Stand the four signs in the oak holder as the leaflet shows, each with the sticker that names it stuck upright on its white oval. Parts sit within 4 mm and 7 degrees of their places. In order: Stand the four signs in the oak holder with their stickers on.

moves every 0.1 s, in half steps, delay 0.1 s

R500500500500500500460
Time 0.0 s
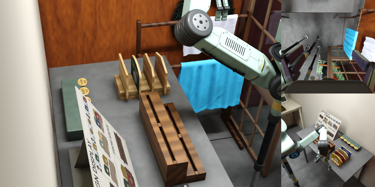C538 R572676615500600500476500597120e542651538

R484500490500496500460
R458500479500490500460
R429502463500468500460
R407502451500440500460
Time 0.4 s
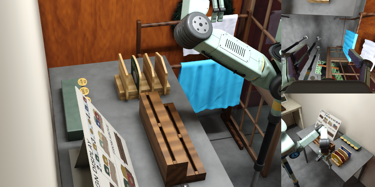C538 R564676611500600500467500594098e541652532

R397504445500420500460
R394506444500410500460
R395512446500406500460
R398520447498406501460
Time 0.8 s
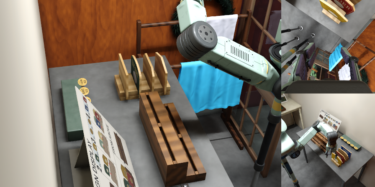C538 R543677600501600501418500557061e543651516

R401534448498406501465
R408548453499408503500
R428560461499422503500
R450568474501442502500
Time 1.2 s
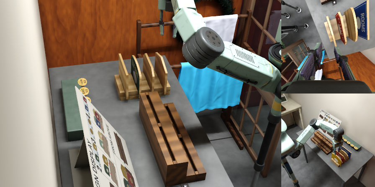C538 R525685590500600500400500501029e546651508

R472566485501464502500
R485560492500480500500
R494540497500492500500
hold
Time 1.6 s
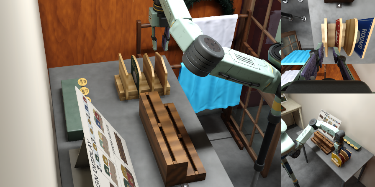C538 R519699587501600500403501477026e545655503

R500502500
hold
hold
R506510499
R515526499
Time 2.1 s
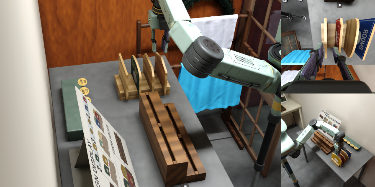C538 R520699587500600500403500477026e545655502

R515544499499500503500
R506558499
R502560499500500500500
R500552500
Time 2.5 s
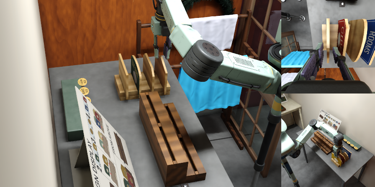C538 R522708587499600500403499477026e545658501

R500534500
hold
R500502500
R501500502500500500474
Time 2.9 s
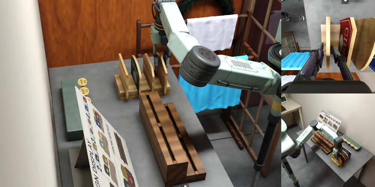C538 R522715587500600500403500477026e544661500

hold
hold
hold
hold
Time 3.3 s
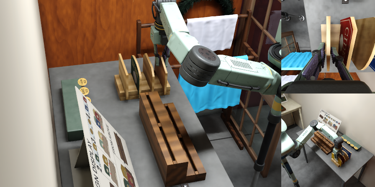C538 R522715587500600500403500477009e543661500

hold
hold
hold
R500470500
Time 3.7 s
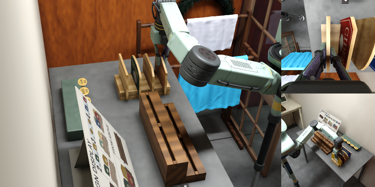C538 R522715587500600500403500477008e543661500

R499440498
R500416491
R499408480
R495402464
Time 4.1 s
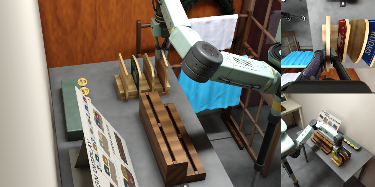C538 R522702586499600500403500477008e547655500

R492394446
R490402424
R487418405
R482440388
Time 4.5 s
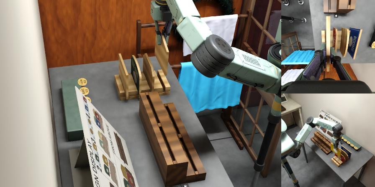C538 R520683576499600500403499477008e552650495

R479456378
R479474373
R482494374
R482522379498498501500
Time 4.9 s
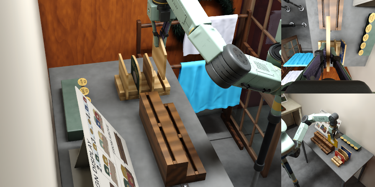C538 R516673548499600500403499477008e563652478

R483542394e542532438
R485554415e546518449
R490556433e538518460
R496552462
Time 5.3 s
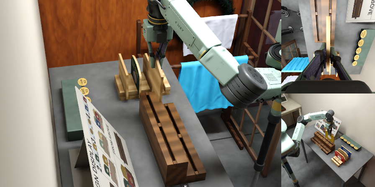C538 R513682527499600500403499477008e572657467

R497544481
R499526494
hold
R500500500
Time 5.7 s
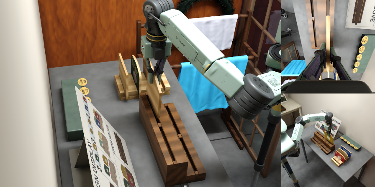C538 R512689523499600500403499477008e573661464

hold
R498502501
R500518500499500498500
R500532500
R502536499
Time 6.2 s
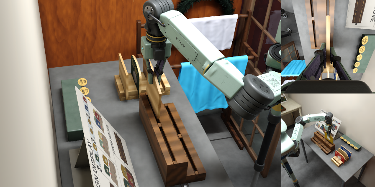C538 R512692523500600499403500477008e572662464

R502530499
R500526500
R500524500
R500516500
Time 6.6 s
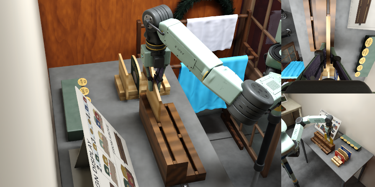C538 R512698523500600499403500477008e573664462

hold
hold
R500500500
hold
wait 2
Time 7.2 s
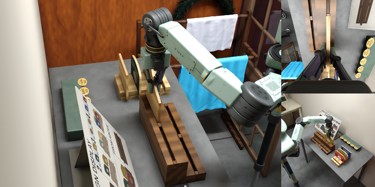C538 R512699523500600499403500477008e573665462

R500500500500500500519
hold
hold
hold
hold
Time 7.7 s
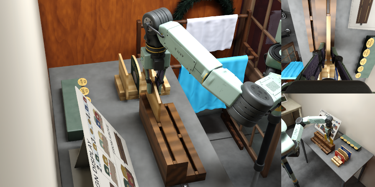C538 R512699523500600499403499477023e573665462

hold
R500488500
R500460500
R499436503
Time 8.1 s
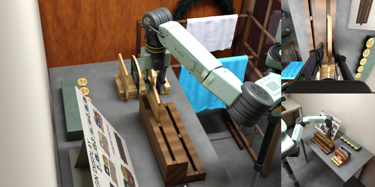C538 R512697523500600500403500477027e573664463

R497424511
R491422527
R486426555
R477440586
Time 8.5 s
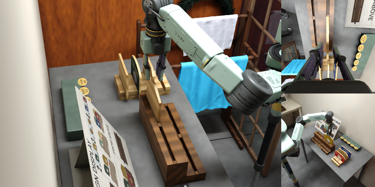C538 R511682527500600500403500477027e569655471

R471462614
R467484632500500500500
R465506640
R466530637
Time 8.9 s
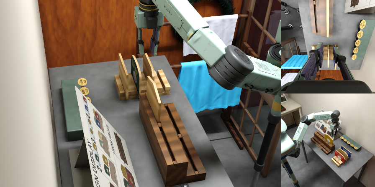C538 R505675551500600499403500477027e556648490

R465552628
R471568605
R481582575
R487586549
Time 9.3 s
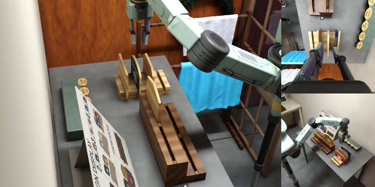C538 R499686576501600499403500477027e546652506

R491574527
R496554513
R500526504
R500508500
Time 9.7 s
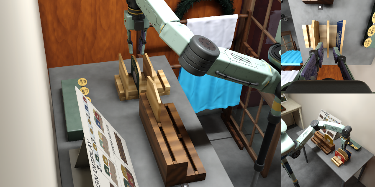C538 R497698581500600499403500477027e543657507

hold
hold
R500526500502502499500
R500552500
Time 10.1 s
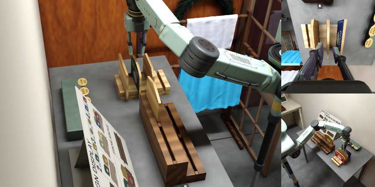C538 R497699581500600500403500477027e543657506

R500564500
R500560500
R500552500
R500542500
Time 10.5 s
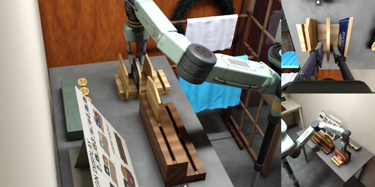C538 R497712581500600500403500478027e541664503

R500524500
hold
hold
R500500500500500500474
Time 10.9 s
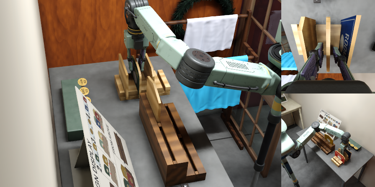C538 R497717581500600500403500477027e541665503

R500500500
hold
hold
hold
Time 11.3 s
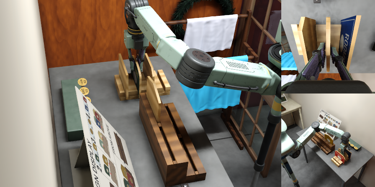C538 R497717581500600500403500477008e541665503

hold
hold
hold
hold
